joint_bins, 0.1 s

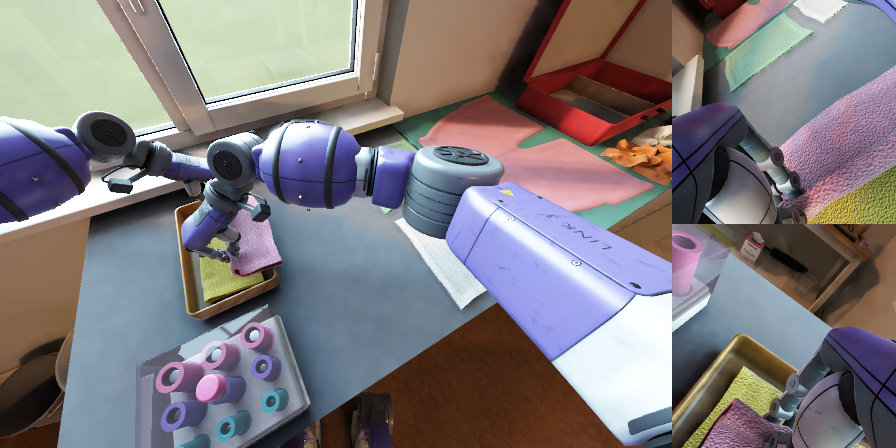R joints 103 -5 -88 75 95 -60 -44, 392 227 81, 0 0 -100, -45 89 0, 1, tips 15 29 124, 24 44 124, 6 46 124, -11 43 55. L joints 101 64 -81 87 110 -53 -53, 536 277 81, -1 0 -100, -45 89 0, 0, tips 17 -30 123, 25 -45 124, 6 -43 123, -10 -43 56. Torso joints 346. Base. Head 0 55. Camera 181 0 494, 57 0 -82, 0 -100 0

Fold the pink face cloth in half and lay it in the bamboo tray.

126 125 127 125 127 129 128 0 128 128 128 128 128 128 128 128 128 128 128 128 125 130 129 128 130 129 124 0 128 128 128 128 128 128 128 128 128 128 128 128 128 128 128 128 128 128
